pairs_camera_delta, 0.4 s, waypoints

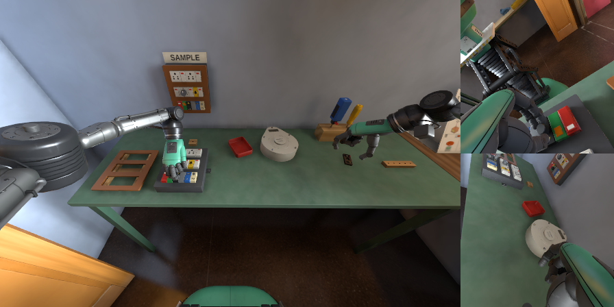R 416 -5 540, 1 74 68, -77 -42 48, 43, tips 15 7 119, 15 86 119, 6 44 74, -10 40 66, -22 39 59. L -211 76 594, 0 72 69, -7 -69 72, 14, tips 16 -31 125, 25 -60 126, 7 -59 125, -10 -41 56, -22 -41 51. Base. Head 0 38. Camera 539, 0 -72 -69

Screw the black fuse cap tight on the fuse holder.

R: position x=+0 y=+0 z=+0 grip=-1 index index_x=+0 index_y=+0 index_z=+0 middle middle_x=+0 middle_y=+0 middle_z=+0 ring ring_x=+0 ring_y=+0 ring_z=+0 little little_x=+0 little_y=+0 little_z=+0 | L: position x=+0 y=+0 z=+1 rotation rx=-0.1 ry=-36.3 rz=-34.5 grip=+11 thumb thumb_x=-1 thumb_y=+4 thumb_z=-1 index index_x=+0 index_y=-7 index_z=+0 middle middle_x=+0 middle_y=-6 middle_z=+0 ring ring_x=+0 ring_y=+1 ring_z=+4 little little_x=+0 little_y=+1 little_z=+3 | base forward=+0 left=+0 turn_left=+0.0
